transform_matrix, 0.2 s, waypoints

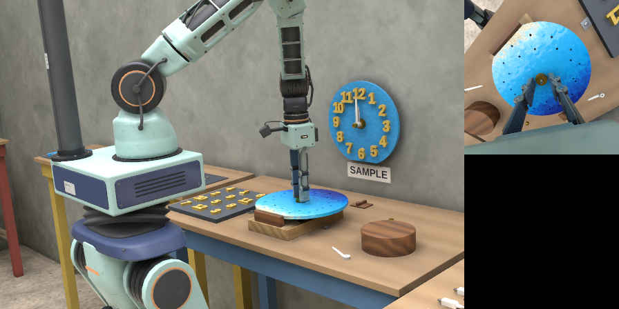R 462 -12 83, 0 0 -100, 40 92 0, 34. Base. Camera -623 -1126 535, 60 77 -21, 77 -63 -8
matrix: -0.916 0.402 -0.002 0.462 0.402 0.916 -0.003 -0.012 0.000 -0.004 -1.000 0.083; gripper: 0.034
base: 0.000 0.000 0.000

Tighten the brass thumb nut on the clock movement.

matrix: -0.912 0.410 -0.001 0.462 0.410 0.912 -0.002 -0.013 0.000 -0.002 -1.000 0.083; gripper: 0.018
base: 0.000 0.001 0.000
